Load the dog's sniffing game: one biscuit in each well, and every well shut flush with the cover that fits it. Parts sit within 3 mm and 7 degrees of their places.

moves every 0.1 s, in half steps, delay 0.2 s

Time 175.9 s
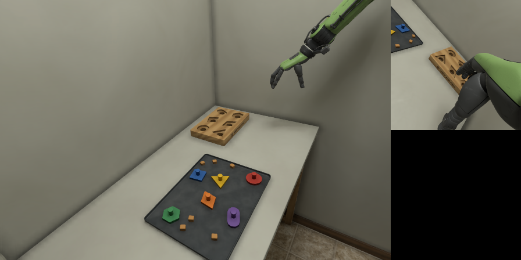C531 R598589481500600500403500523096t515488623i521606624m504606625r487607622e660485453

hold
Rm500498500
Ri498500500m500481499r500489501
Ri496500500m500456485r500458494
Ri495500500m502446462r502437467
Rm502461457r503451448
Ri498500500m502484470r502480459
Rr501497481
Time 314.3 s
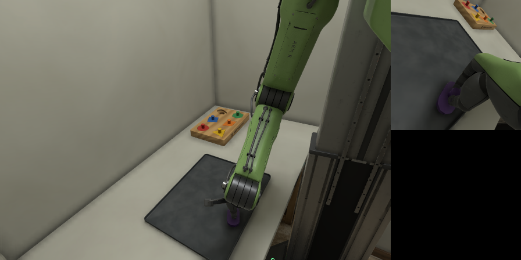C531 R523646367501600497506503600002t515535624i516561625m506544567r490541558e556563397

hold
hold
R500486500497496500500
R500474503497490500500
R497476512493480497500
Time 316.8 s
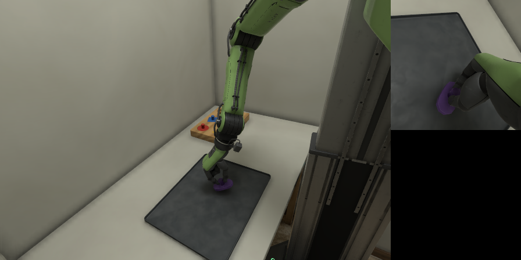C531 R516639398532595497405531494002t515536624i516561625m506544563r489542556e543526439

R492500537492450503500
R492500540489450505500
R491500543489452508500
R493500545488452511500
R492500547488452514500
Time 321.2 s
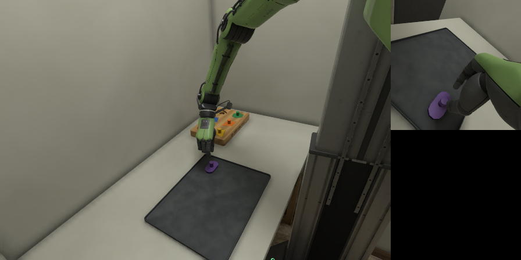C531 R509631429506600494468497405015t515526624i516568625m506544574r490540566e536519441

hold
hold
hold
B500500493
B500500480
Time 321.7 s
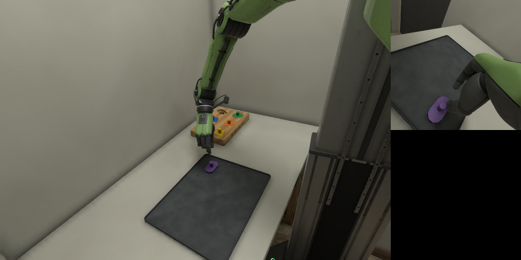C531 R509627429510599492471495404015t515526624i516568625m506544574r490540566e534516441

R501500502 B500500464
R502500503 B500500452
B500500442
B500500434
R501500502 B500500429
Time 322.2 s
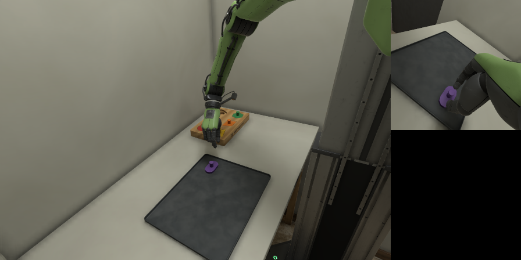C531 R518627441509599491460495408015t515526624i516568625m506544574r490540566e542516448

B500500427
B500500428
R502500499500500500500 B500500432
B500500439
R499500498 B500500449
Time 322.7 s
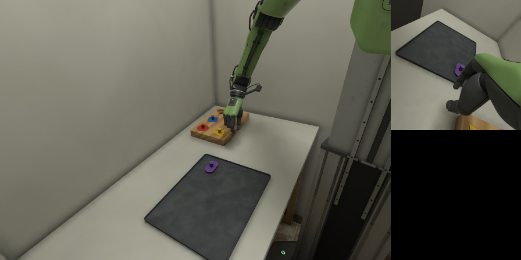C531 R542627462506599489437495423015t515526624i516568625m506544574r490540566e567516463

B500500460
B500500474
R496500498 B500500489
hold
hold
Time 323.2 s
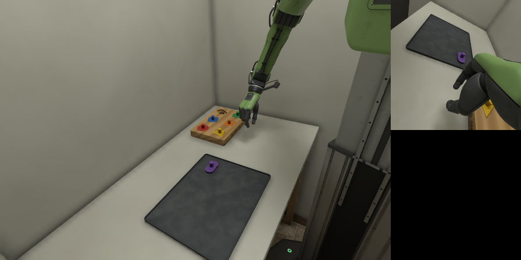C531 R558627471504599488426495433015t515526624i516568625m506544574r490540566e585516469

hold
hold
hold
R487496495497504495500
R472492488493510490500
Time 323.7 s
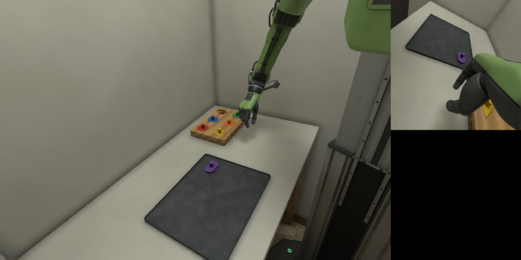C531 R557627471504599488426495433015t515526624i516568625m506544574r490540566e585516469

R450492479491518484500
R430494471492524479500
R413496461497532475500
R407498453503538473500
R414500449511536477500
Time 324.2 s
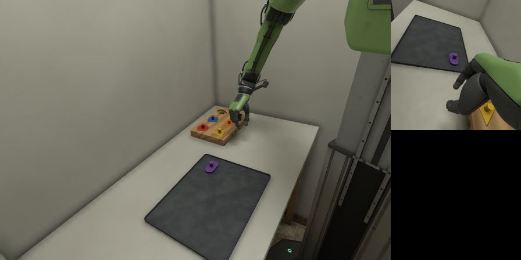C531 R545625466515597481416503446015t515526624i516568625m506544574r490540566e578514471

R428500451520530483500
R444500456526524491500
R457500464530522498500
R472502471531524502500
R481500477530530503500
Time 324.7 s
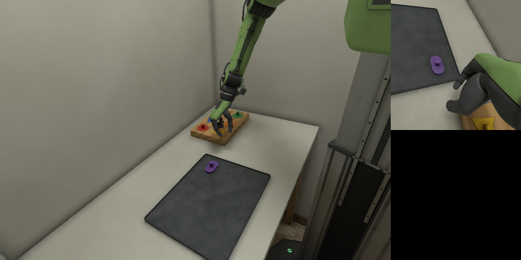C531 R526625453527596490406523474015t515526624i516568625m506544574r490540566e563507473

R482500478527536507500
R481500477524542510500
R481500477520548510500
R482500478517550510500
R482500478513550508500
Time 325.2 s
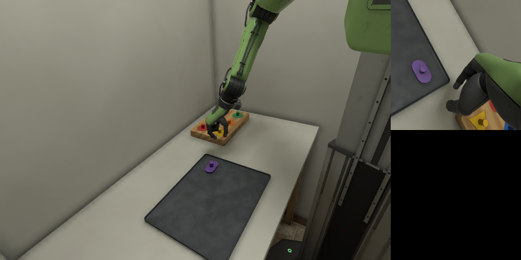C531 R520625447521598506403520513015t515526624i516568625m506544574r490540566e565512471

R481500477512550506500
R481500477513550505500
R484500477512552503500
R485500476511552502500
R485500479512552499500
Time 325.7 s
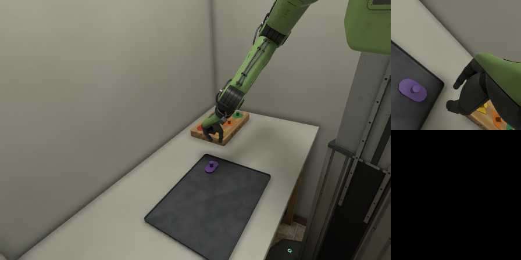C531 R515625441518598509419510558015t515526624i516568625m506544574r490540566e573530462

R485500479512552496500
R486500478513550493500
R488498479513550493500
R488498479514548492500
R489500481511542492500
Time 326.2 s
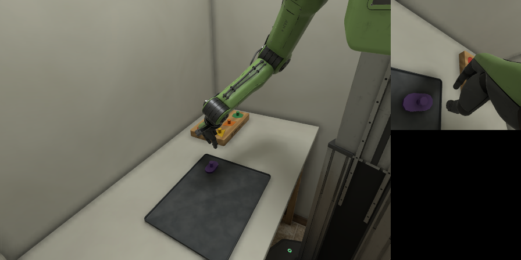C531 R511625434525596509457503590015t515526624i516568625m506544574r490540566e569548446

R491500484510534493500
R495498489508526494500
R497498492507518495500
hold
hold
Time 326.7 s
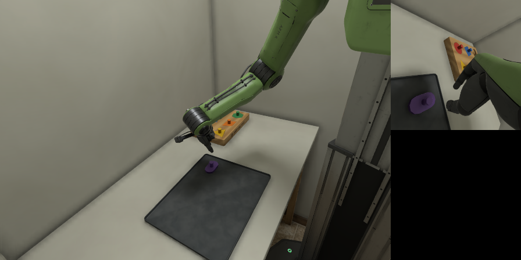C531 R509625430534594508489496599015t515526624i516568625m506544574r490540566e559557433

hold
R500500500500500500500
R500502500
R500510500e499510498
R500526500e500526500
R499540498e499540498
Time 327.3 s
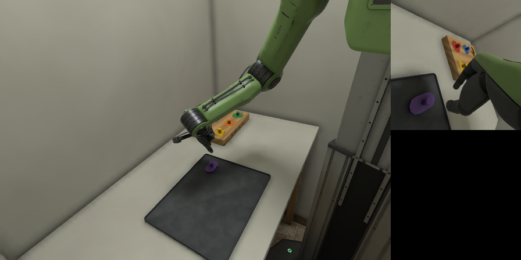C531 R509626430535593508492495600015t515526624i516568625m506544574r490540566e558558431

R499548498e499546496
R499550498e500546497
R500544497e500544500
R502532499e501540502
R502514499
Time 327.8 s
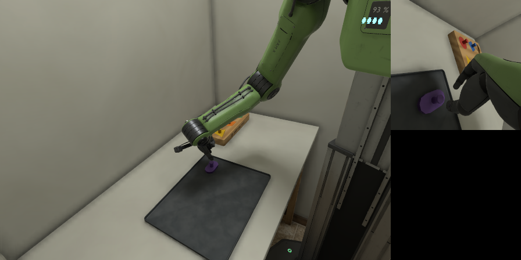C531 R509636430535593507492495600015t515526624i516568625m506544574r490540566e558567431

R500502500
hold
hold
hold
R502510499499506508500
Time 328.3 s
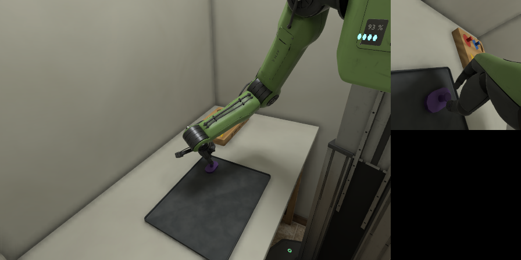C531 R509640430535593508491495600015t515526624i516568625m506544574r490540566e558572431

R505520497499510516500
R505522497499508513500
R502518499497504507500
R499514498
R497508500
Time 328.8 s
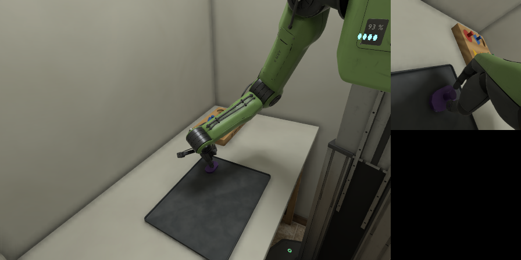C531 R509644429528596505497496600015t515526624i516568625m506544574r490540566e560573431

hold
R500500500
Rt500504500i500497500
Ri500496500
Rt500504500
Rt500504500i500496500
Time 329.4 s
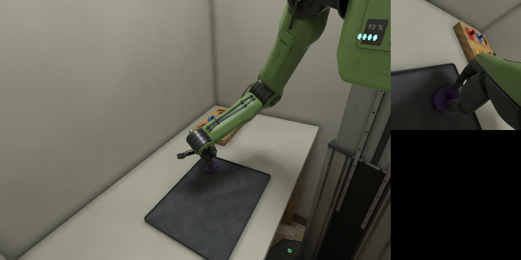C531 R509646429527596504498496600014t515527624i516567625m506544574r490540566e560573430

Ri500496500
Rt500504500i500496500
Rt499504500i500495500
Rt500502499i500498499
Rt501505498i501494498m500500498r500500498
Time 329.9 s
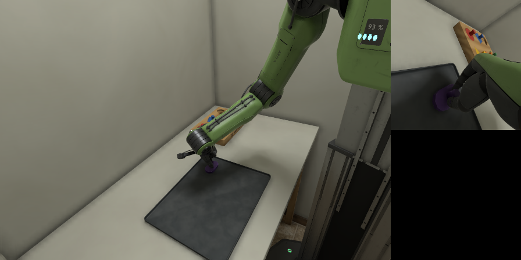C531 R509646429527596504497496600005t515533625i515561626m506544574r490540566e560573430

Rt501510496i502490496m500500497r500500497
Rt501511497m500500497
Ri502490497m500500497r500500497
Rm500500497r500500497
Ri501490497m500500497
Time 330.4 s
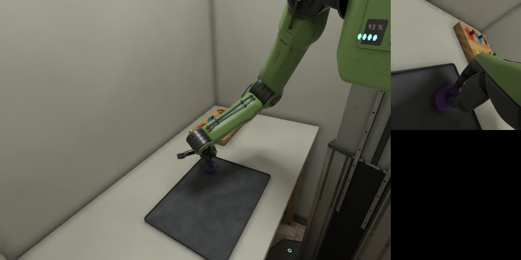C531 R509646429527596504497496600003t515533624i516560625m506544571r490540563e560573430

Rm500500497r500501497
R500498500
R500484500502498499500m500500497r500501497
R500464503504494495500
R500448517507488495500m500500497r500501498
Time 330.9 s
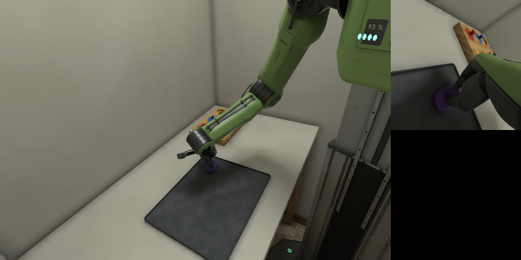C531 R509645429527596505497496600003t515534624i516560625m507544567r490541559e560573430

R502440540510480497500
R506448577514472500500
R509462605517466500500
R513476618518462497500
R517484623519462492500
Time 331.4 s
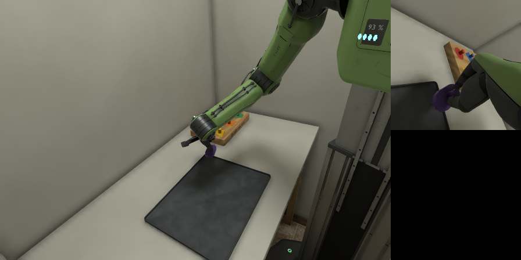C531 R509632442527594519479486597003t515534624i516560625m507544564r490542556e561566442

R521490622516462488500
R525494625514462485500
R527498623513464481500
R530500624511466477500
R533500624506464474500
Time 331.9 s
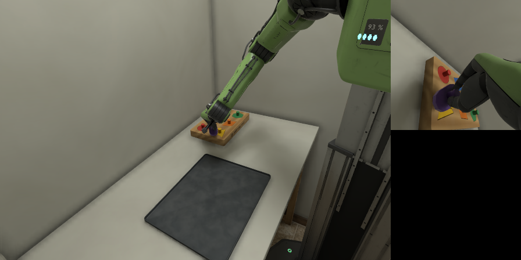C531 R515629477525587542444477580003t515534624i516560625m507544564r490542556e565544463

R536500622502464472500
R535500618498468470500
R534502613495470472500
R531502598488474477500
R525504583481478484500
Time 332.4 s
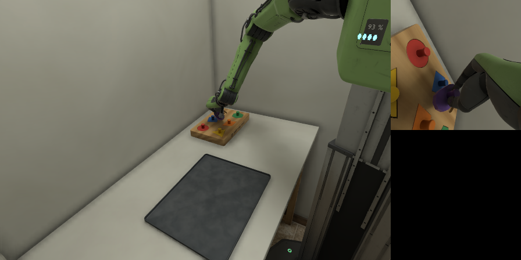C531 R525629511531578553418494557003t515534624i516560625m507544564r490542556e562526471

R519504565475486493500
R516504550471494501500
R515504541469500508500
R516502540468506513500
R516506540471514521500
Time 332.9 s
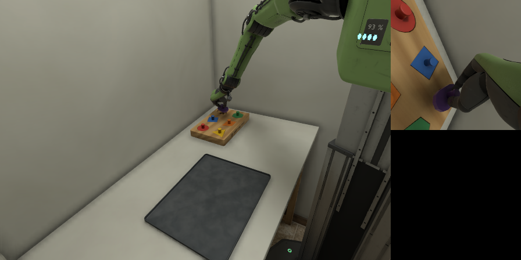C531 R532630531531587538411513543003t515534624i516560625m507544564r490542556e564523472

R517510537477520526500
R514514530487524527500
R511516522495522521500
R505520511500518514500t502510497i501491497m500501499r500501499
R502520503504514509500
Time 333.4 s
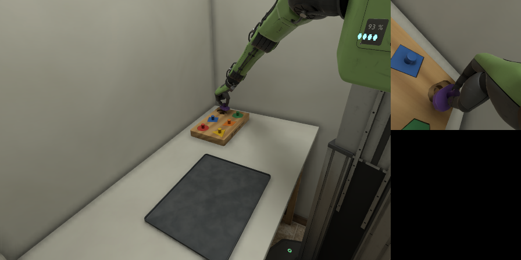C531 R535633539516597518417504555003t515534624i516560625m507544564r490542556e567535468

R500512500502508503500
hold
R501500502
hold
hold
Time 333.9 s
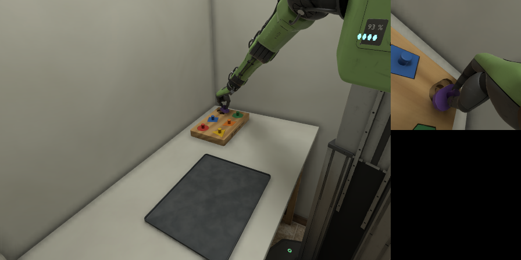C531 R535636539512598518422499562004t516534624i516560625m507545563r490543556e565543463

hold
hold
R492500499503498500500
R483500497503496500500
R480498497503496500500
R483498497503496500500
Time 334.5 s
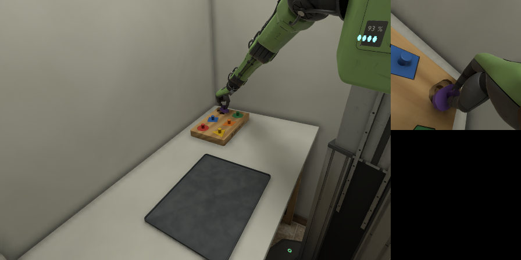C531 R534636540512597519421498561004t516534624i516560625m507545563r490543556e565544463

R489498498503496500500
hold
hold
hold
R502500499501494502500
R502502499503490500500
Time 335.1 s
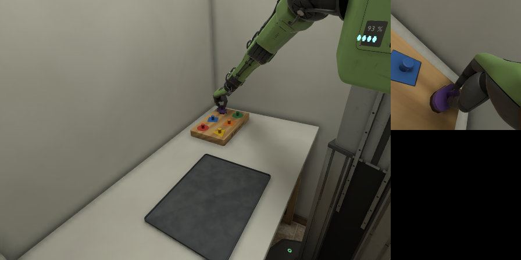C531 R531636539512597521419497559004t516534624i516560625m507545563r490543556e563544463

R502504496504492499500
R500504497
R500506497503500498500
R499508498505502497500
R499510498507502495500
